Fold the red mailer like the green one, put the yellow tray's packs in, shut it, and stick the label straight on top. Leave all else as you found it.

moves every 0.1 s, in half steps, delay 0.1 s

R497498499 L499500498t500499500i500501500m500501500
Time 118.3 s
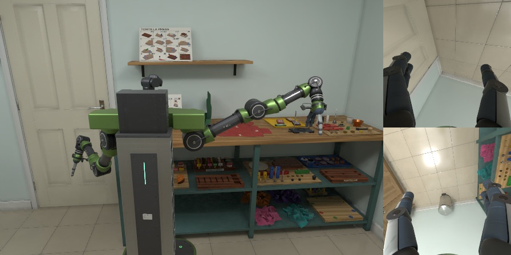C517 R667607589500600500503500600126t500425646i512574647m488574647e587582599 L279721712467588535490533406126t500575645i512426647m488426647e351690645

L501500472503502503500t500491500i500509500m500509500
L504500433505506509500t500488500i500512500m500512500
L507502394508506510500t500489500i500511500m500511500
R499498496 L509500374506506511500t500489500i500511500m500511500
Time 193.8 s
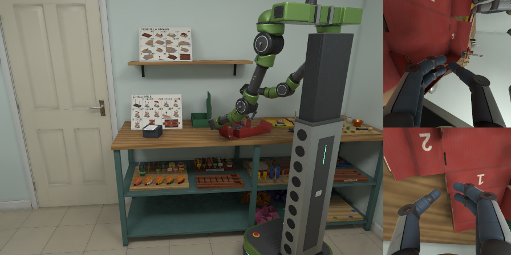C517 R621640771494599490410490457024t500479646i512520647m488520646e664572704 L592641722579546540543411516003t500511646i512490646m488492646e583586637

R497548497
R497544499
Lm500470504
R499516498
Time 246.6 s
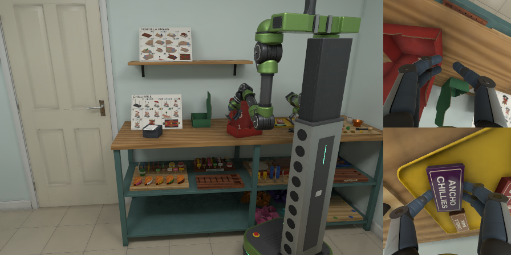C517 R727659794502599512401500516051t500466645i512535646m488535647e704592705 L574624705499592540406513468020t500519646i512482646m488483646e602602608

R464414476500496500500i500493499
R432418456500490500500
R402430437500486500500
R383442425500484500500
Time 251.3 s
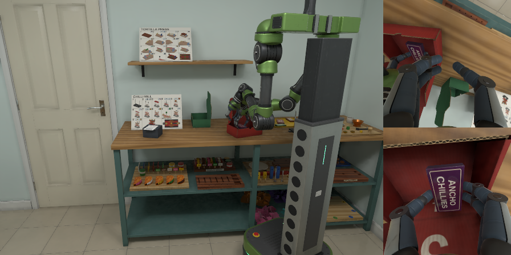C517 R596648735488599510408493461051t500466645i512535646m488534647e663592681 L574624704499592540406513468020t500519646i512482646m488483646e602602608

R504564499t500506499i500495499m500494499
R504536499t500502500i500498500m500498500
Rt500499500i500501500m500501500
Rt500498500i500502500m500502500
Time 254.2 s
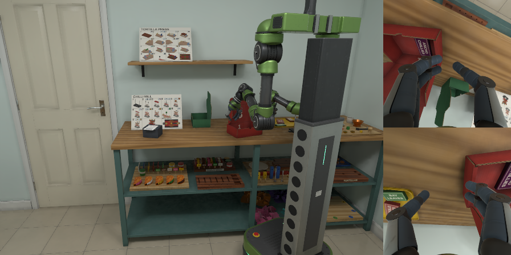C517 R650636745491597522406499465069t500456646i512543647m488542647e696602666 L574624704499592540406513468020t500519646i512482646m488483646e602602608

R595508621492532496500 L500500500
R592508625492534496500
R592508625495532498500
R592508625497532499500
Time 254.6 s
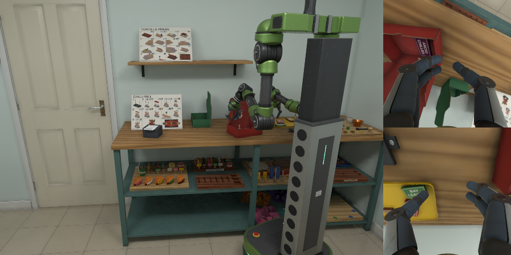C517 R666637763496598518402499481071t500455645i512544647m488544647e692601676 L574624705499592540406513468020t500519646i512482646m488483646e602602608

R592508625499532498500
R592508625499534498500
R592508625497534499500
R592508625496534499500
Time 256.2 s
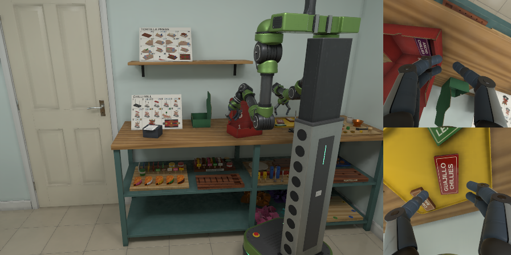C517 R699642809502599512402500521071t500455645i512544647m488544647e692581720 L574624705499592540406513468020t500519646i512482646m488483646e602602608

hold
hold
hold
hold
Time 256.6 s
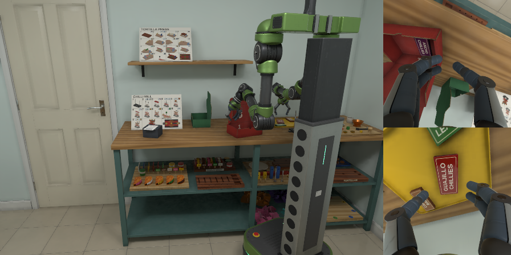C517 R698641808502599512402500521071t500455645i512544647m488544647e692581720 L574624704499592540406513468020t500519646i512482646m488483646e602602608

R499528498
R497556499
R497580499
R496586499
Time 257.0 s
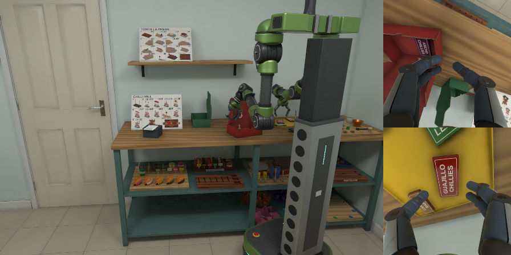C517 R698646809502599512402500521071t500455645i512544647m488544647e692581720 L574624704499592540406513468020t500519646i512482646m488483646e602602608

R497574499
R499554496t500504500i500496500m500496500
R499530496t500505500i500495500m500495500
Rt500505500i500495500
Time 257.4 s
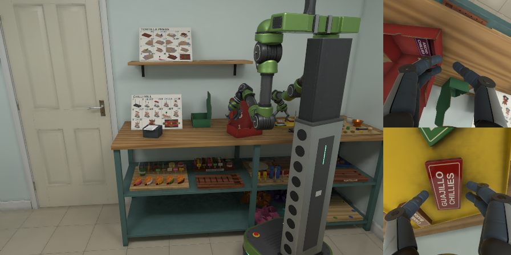C517 R698658809502599512402500521068t500457645i512542647m488542647e692578723 L574624705499592540406513468020t500519646i512482646m488483646e602602608

Rt500505500i500495500m500495500
Rt500505500i500495500m500495500
Rt500505500i500495500m500495500
Rt500505500i500495500m500495500
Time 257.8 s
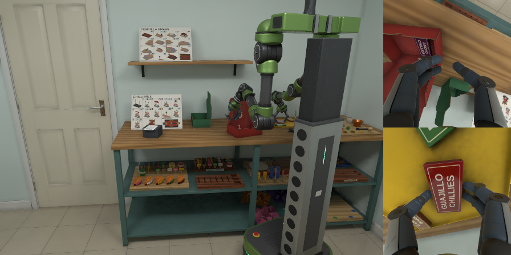C517 R698659809502599512402500521057t500463645i512537647m488537647e691578724 L574624704499592540406513468020t500519646i512482646m488483646e602602608

Rt500505500i500495500m500495500
Rt500499500i500495500m500500499
Rt500502500i500498500m500498500
Rt500506499i500497499m500495499
Rt500511498i500495499m500493499
R501494497i500494499m500493499
R499464496i500493499m500492499
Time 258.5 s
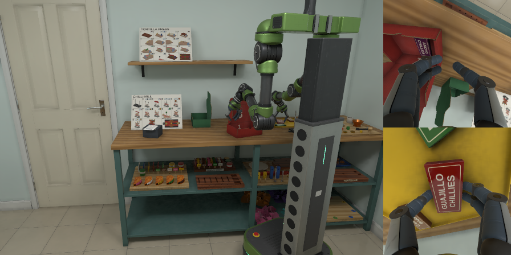C517 R698659809502599512402500521052t500466645i512535646m488534647e691578724 L574624705499592540406513468020t500519646i512482646m488483646e602602608

R494432489500498500500
R474418462500496500500
R452424428500492500500
R428442398500490500500
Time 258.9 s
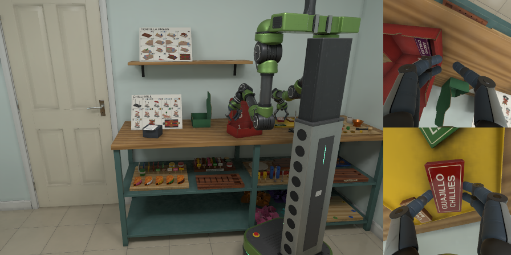C517 R697652808502599512402500521051t500466645i512535646m488534647e692581720 L574624705499592539406513468020t500519646i512482646m488483646e602602608

R416454381500488500500
R411464372500486500500
R410468370500486500500
R410470368506480500500
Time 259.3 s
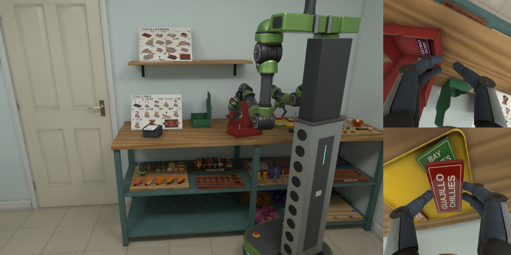C517 R685643792502599513401500515051t500466645i512535646m488534647e689591704 L574624704499592540406513468020t500519646i512482646m488483646e602602608

R410472368511476502500
R408472369517470505500
R408472371518466504500
R403474375517464505500
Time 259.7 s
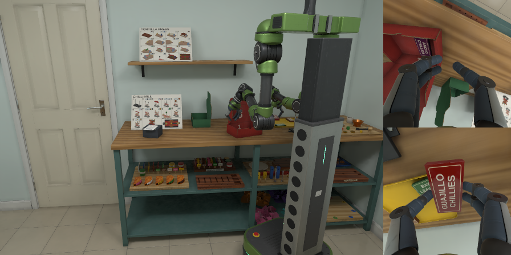C517 R671639772499598518400499503051t500466645i512535646m488534647e690598685 L574624705499592540406513468020t500519646i512482646m488483646e602602608

R401478380514460504500
R403484388507458502500
R411492396504456499500
R417496402508462499500
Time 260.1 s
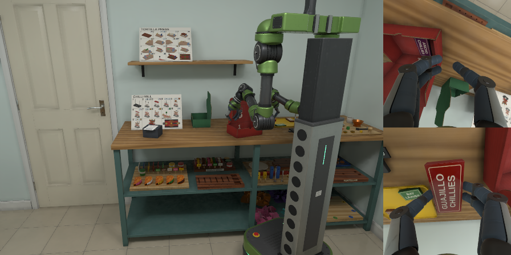C517 R656635753494597525402498483051t500466645i512535646m488534647e694602670 L574624704499592540406513468020t500519646i512482646m488483646e602602608

R419500408515472501500
R405500415523482507500
R386500423531490510500
R367500430534492513500
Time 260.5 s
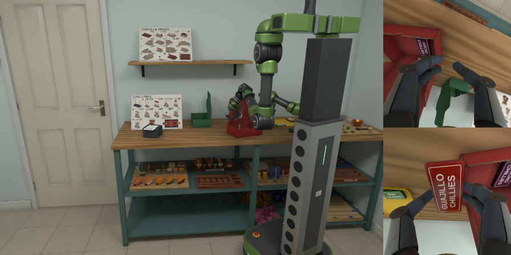C517 R642635739489595530406500466051t500466645i512535646m488534647e697602664 L574624705499592540406513468020t500519646i512482646m488483646e602602608

R366502437534494513500
R399500453525496510500
R441500472513498508500
hold
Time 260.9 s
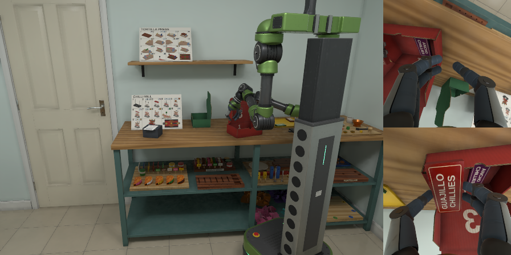C517 R622635730483587546407501463051t500466645i512535646m488534647e694602664 L574624704499592540406513468020t500519646i512482646m488483646e602602609

hold
hold
hold
R502498499
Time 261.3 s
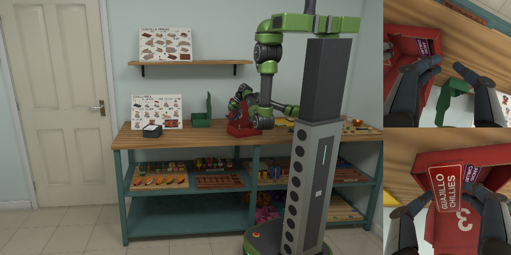C517 R620635728481586548407500463051t500466645i512535646m488534647e693602664 L574624704499592540406513468020t500519646i512482646m488483646e602602608

hold
R502498499
hold
R504498501
hold
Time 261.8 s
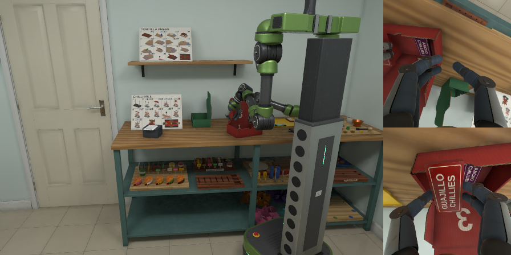C517 R620635728481586548407500462051t500466645i512535646m488534647e693602664 L574624704499592540406513468020t500519646i512482646m488483646e602602608

hold
hold
hold
R490502514489498493500
R481506530479496488500
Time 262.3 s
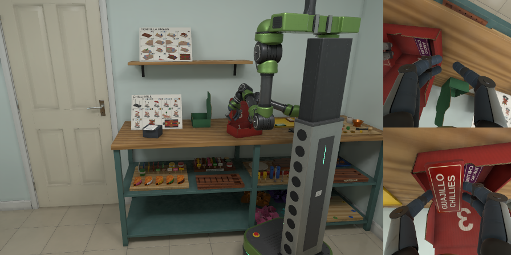C517 R620635729481586548407500462051t500466645i512535646m488534647e693602664 L574624704499592540406513468020t500519646i512482646m488483646e602602608

R472508546471494483500
R470510553468492481500
R470514553468492481500
R472520552468492481500
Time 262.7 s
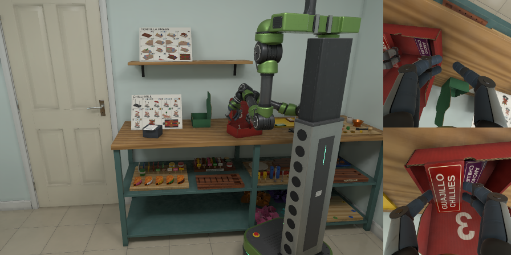C517 R616637734486592536408502460051t500466645i512535646m488534647e684600669 L574624704499592540406513468020t500519646i512482646m488483646e602602609

R478544541471500483500
R485570529473508482500
R493590515480512484500
R496596508487512488500
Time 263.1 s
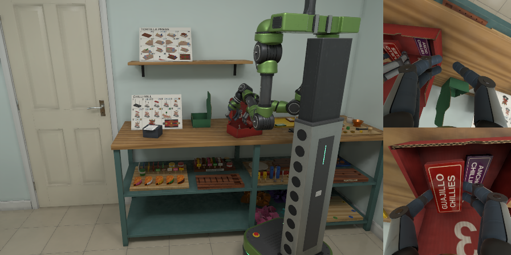C517 R612643741495598520409504458051t500466645i512535646m488534647e673596678 L574624704499592540406513468020t500519646i512482646m488483646e602602608

R500582500493508492500
R502560499t500506499i500495499m500494499
R503536497t500502500i500498500m500498500
Rt500499500i500501500m500501500
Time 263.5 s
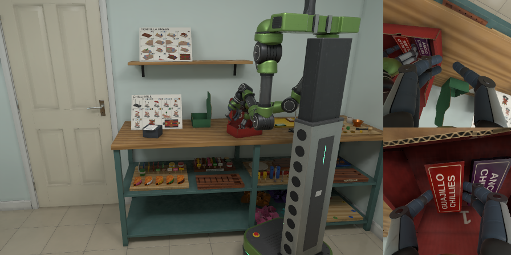C517 R612657742502599514408508463051t500466645i512535646m488534647e667594682 L574624704499592540406513468020t500519646i512482646m488483646e602602608

Rt500498500i500503500m500502500
Rt500497500i500504500m500504500
Ri500504500
Rm500502500
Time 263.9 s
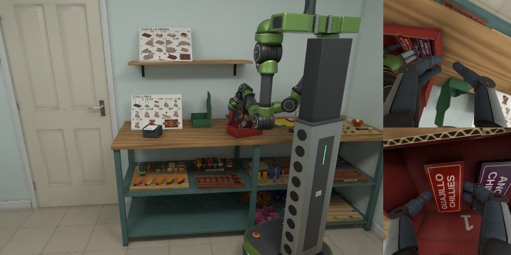C517 R612658742502599514407507463055t500463645i512535646m488536647e667594682 L574624704499592540406513468020t500519646i512482646m488483646e602602608

Ri500504501
Ri500504501
Ri500505501
hold
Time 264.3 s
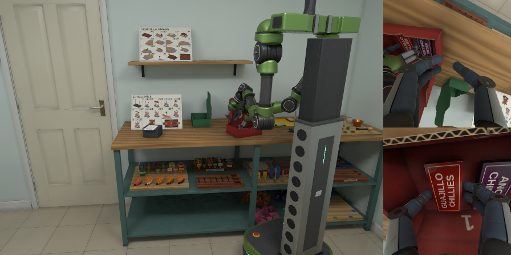C517 R612658742502599514407507463058t500462645i512537646m488538647e667594682 L574624704499592540406513468020t500519646i512482646m488483646e602602608

hold
R503466497503496503500i500505501
R507428491507492508500
R521392480513484514500t500499500i500501500
R544382470519480517500i500498500
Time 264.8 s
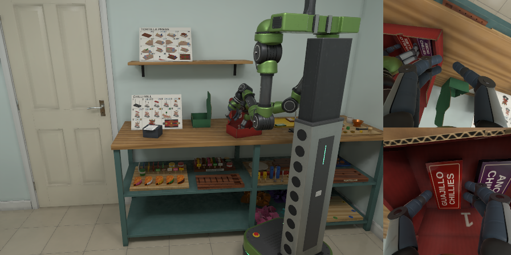C517 R612655742500599515408506461060t500462645i512541647m488538647e669595681 L574624705499592540406513468020t500519646i512482646m488483646e602602608

R582402474518486515500i500497500
R616432487512496511500t500499500
R640458502506508504500
R651474513501514502500t500502500i500496500m500498500
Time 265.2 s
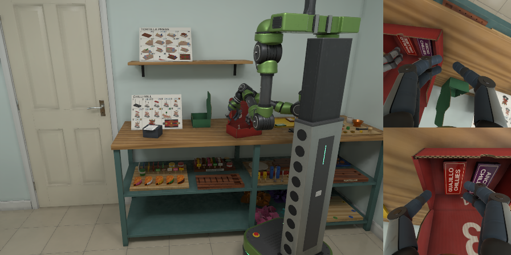C517 R621639738491597523411502455060t500461645i512539647m488538647e683600672 L574624704499592540406513468020t500519646i512482646m488483646e602602608

R653482525499516503500t500503500i500498500
R649488537499514503500t500502500i500497500
R637494558501512502500t500503500i500497500m500497500
R627500578503512501500t500501500i500499500m500499500
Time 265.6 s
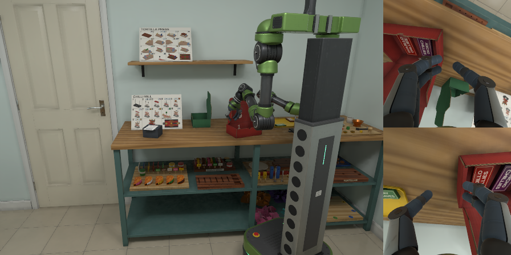C517 R644636742490597523408500461056t500463645i512537647m488537647e696602666 L574624705499592540406513468020t500519646i512482646m488483646e602602608

R617504597502512499500t500500501
R612506607502514499500t500499500
R607506611501514497500
R605506614502514499500
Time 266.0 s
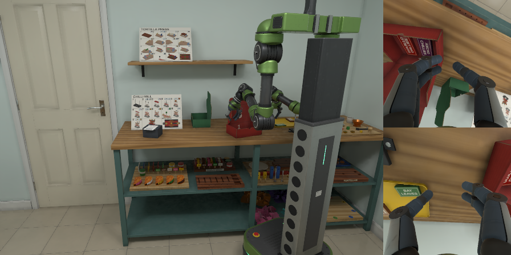C517 R663636755491597524406499467054t500464646i512536647m488535647e697602666 L574624704499592540406513468020t500519646i512482646m488483646e602602608

R605506614502514499500
R607506613502514499500
R607506613501514497500
R605506614501512497500
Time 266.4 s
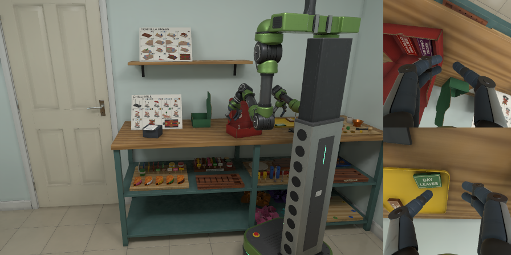C517 R679638773493597525403499474055t500463645i512536647m488535647e696601675 L574624705499592540406513468020t500519646i512482646m488483646e602602608

R605506614499512498500
R605506614499512498500
R605506614499514498500
R605504614497514499500
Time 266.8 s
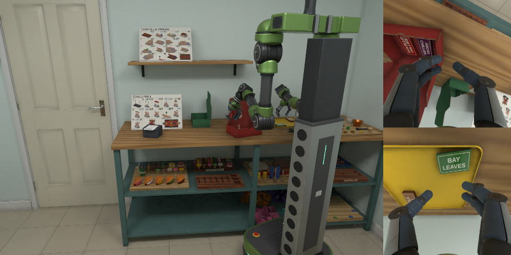C517 R696639791495597524402500481055t500463645i512536647m488535647e696598690 L574624705499592540406513468020t500519646i512482646m488483646e602602608

R605504614497514499500
R605504612496514499500
R605506612496512499500
R600506605496512499500
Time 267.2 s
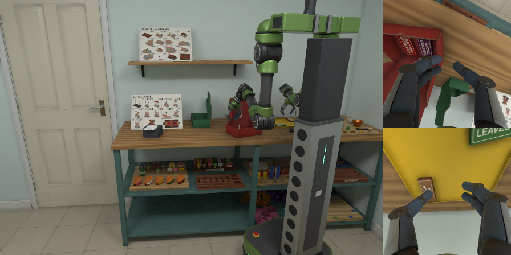C517 R712640809497597523401500488055t500463645i512536647m488535647e699590708 L574624705499592540406513468020t500519646i512482646m488483646e602602608

R573502576
R542500542499506498500
hold
R503496501
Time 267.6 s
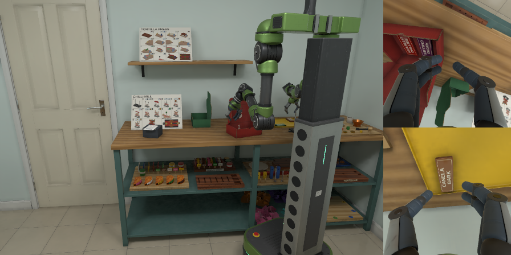C517 R725642823498598520400499493055t500463645i512536647m488535647e704578724 L574624705499592539406513468020t500519646i512482646m488483646e602602608

hold
hold
hold
hold
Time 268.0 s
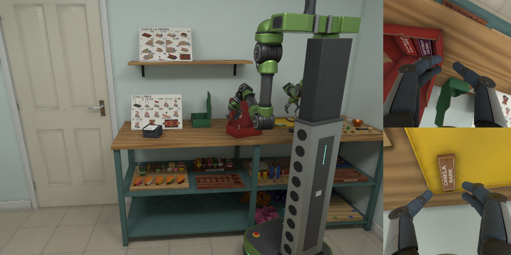C517 R725641823499598521400500494055t500463645i512536647m488535647e704578724 L574624704499592540406513468020t500519646i512482646m488483646e602602608

hold
R496496495
R496496495
hold
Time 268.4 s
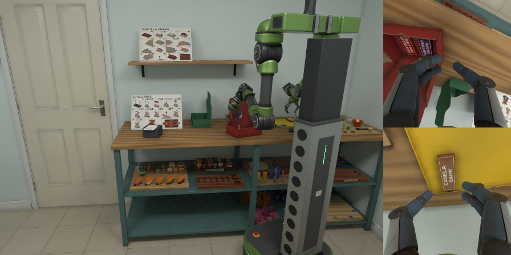C517 R725641823499598521400500494055t500463645i512536647m488535647e704578724 L574624705499592539406513468020t500519646i512482646m488483646e602602608

hold
hold
R499526496
R499554496
R496580495
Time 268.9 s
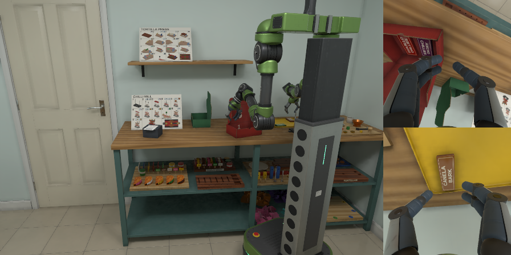C517 R725642823499598521400500494055t500463645i512536647m488535647e704578724 L574624705499592540406513468020t500519646i512482646m488483646e602602608

R497584497
R497572497
R499552496t500504500i500495500m500496500
R499530496t500505500m500495500
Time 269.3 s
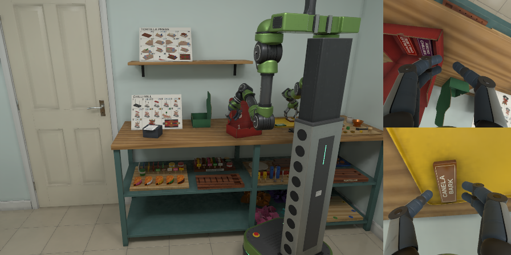C517 R725655823499598520400500494055t500463645i512536647m488535647e704575728 L574624705499592540406513468020t500519646i512482646m488483646e602602608

Rt500505500i500494500m500495500
Rt500505500i500494500m500495500
Rt500505500i500494500m500495500
Rt500505500i500494500m500494500
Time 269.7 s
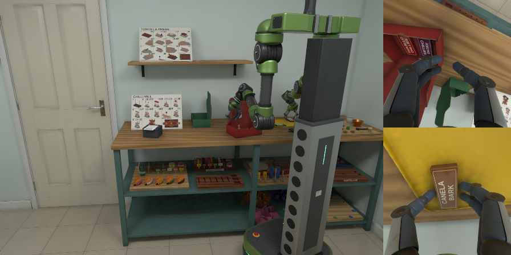C517 R725658823499598521400500494045t500469645i512531647m488530647e704573730 L574624704499592540406513468020t500519646i512482646m488483646e602602608

Rt500505500i500494500m500494500
Rt500502500i500494500m500498500
Rt500501500i500499500
Rt500504499i500497499m500496499
R501500496t500508498i500495498m500493498
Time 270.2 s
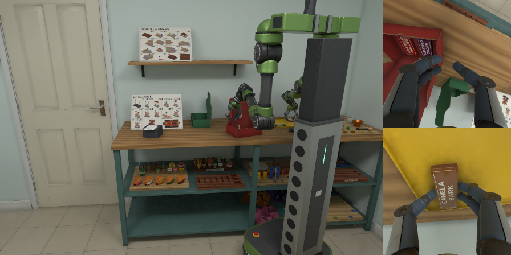C517 R724658823499598521400500494037t500472646i512527647m488526647e704572730 L574624704499592540406513468020t500519646i512482646m488483646e602602608

Rt500510497i500493498m500492498
R501494496
R498466494i500493499m500492498
R494436489
R472420468
R447424440500496500500t500507498i500494498m500493498
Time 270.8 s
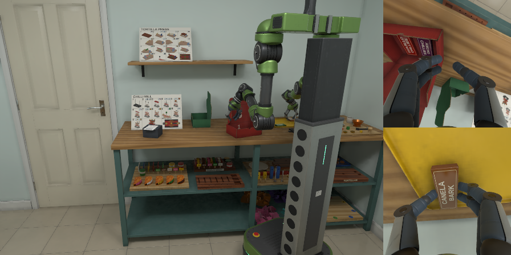C517 R725655823499598521400500494035t500474645i512526647m488526647e704575727 L574624705499592539406513468020t500519646i512482646m488483646e602602608

R423440414i500493498m500492498
R410454400500494500500t500508498
R401464393500494500500
R398470390500492500500
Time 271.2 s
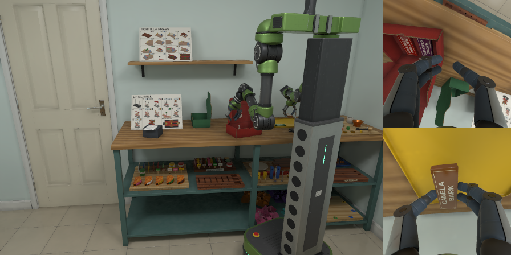C517 R715645813499598521400500492035t500473645i512526646m488526647e700587713 L574624704499592540406513468020t500519646i512482646m488483646e602602608

R400472389500492500500
R400472389498492501500
R400474389498492501500
R398474390498492501500
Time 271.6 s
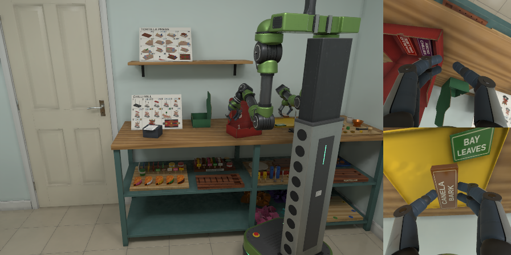C517 R700641796498598521401501488035t500473645i512526646m488526647e696595697 L574624705499592540406513468020t500519646i512482646m488483646e602602608

R398476390498492501500
R396478390500492500500
R395482393501490502500
R395486393501488502500
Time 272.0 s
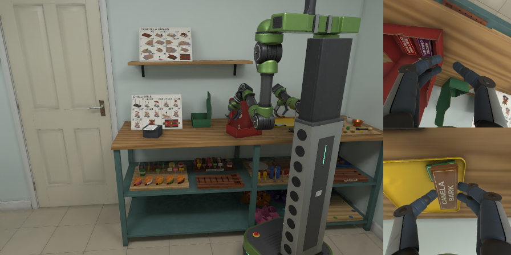C517 R684637780497598521401501484035t500473645i512526646m488526647e694599684 L574624704499592540406513468020t500519646i512482646m488483646e602602608

R393492393499486503500
R393496393498484501500
R397498392498482501500
R400498389500482500500
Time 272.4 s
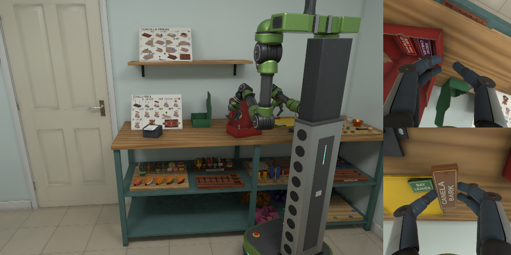C517 R667635763495598521403500477035t500473645i512526646m488526647e694601674 L574624704499592540406513468020t500519646i512482646m488483646e602602608

R403500386503480503500
R403500386508480504500
R394500397518484509500
R382500412527490512500
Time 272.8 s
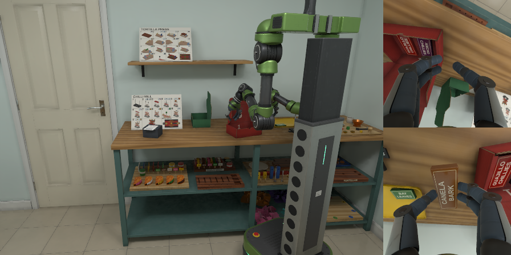C517 R652635746493597522405501468035t500473645i512526646m488526647e696602666 L574624704499592540406513468020t500519646i512482646m488483646e602602608

R372502426537494515500
R366502432540496518500
R364502437543496519500
R369500440543496519500
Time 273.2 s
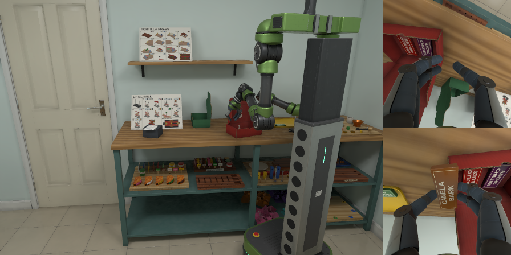C517 R633635734486592538407501463035t500473645i512526646m488526647e697602663 L574624704499592540406513468020t500519646i512482646m488483646e602602608

R404500455532498514500
R446500472518498510500
hold
Rt500506499i500496499m500494499
